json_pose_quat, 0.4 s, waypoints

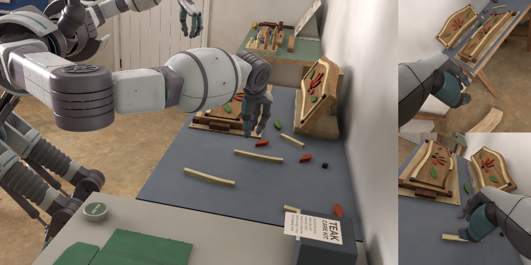R 771 -138 84, -5 3 -100, 50 87 0, 27, tips 21 34 153, 33 80 155, 9 81 154. L 453 682 175, 0 0 -100, -86 51 0, 19, tips 21 -38 154, 34 -77 155, 9 -77 155. Camera 721 -1272 609, -9 89 -44, 99 13 6
{"right": {"position": [0.771, -0.138, 0.084], "rotation": [0.029, -0.256, -0.966, -0.008], "gripper": 0.027, "thumb": [0.021, 0.034, 0.153], "index": [0.033, 0.080, 0.155], "middle": [0.009, 0.081, 0.154]}, "left": {"position": [0.453, 0.682, 0.175], "rotation": [0.000, -0.496, 0.869, -0.001], "gripper": 0.019, "thumb": [0.021, -0.038, 0.154], "index": [0.034, -0.077, 0.155], "middle": [0.009, -0.077, 0.155]}}

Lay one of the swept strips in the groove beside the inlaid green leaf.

{"right": {"position": [0.788, -0.180, 0.067], "rotation": [0.001, -0.119, -0.993, -0.002], "gripper": 0.022, "thumb": [0.022, 0.037, 0.153], "index": [0.033, 0.078, 0.154], "middle": [0.009, 0.079, 0.154]}, "left": {"position": [0.454, 0.682, 0.175]}}
